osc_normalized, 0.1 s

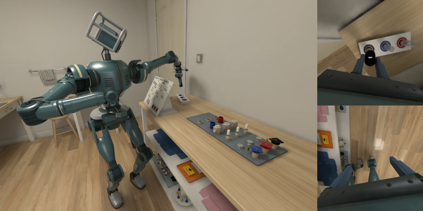R 379 -173 108, 0 0 -100, 0 -100 0, 110. L 15 788 160, 14 6 -99, 44 -90 0, 31. Base. Camera 986 -440 484, -69 63 -34, 69 73 -5

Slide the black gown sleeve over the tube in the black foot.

[0.000, 0.000, 0.000, 0.000, 0.000, 0.000, -1.00, -0.008, -0.001, -0.041, 0.000, 0.000, 0.000, 0.45, 0.000, 0.000, 0.000]
